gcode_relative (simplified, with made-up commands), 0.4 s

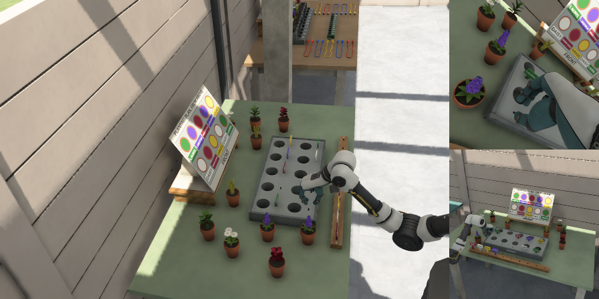R 576 -281 71, 0 -4 -100, 99 11 -1, 17, tips 15 31 125, 24 63 125, 7 63 125, -10 40 66, -21 39 59. Base. Camera 321 772 1161, 39 -69 -61, -90 -43 -9

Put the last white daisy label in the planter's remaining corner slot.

G91 G1 X-75.2 Y-2.1 Z0.1 A6.9 B2.8 C2.4 S17.1
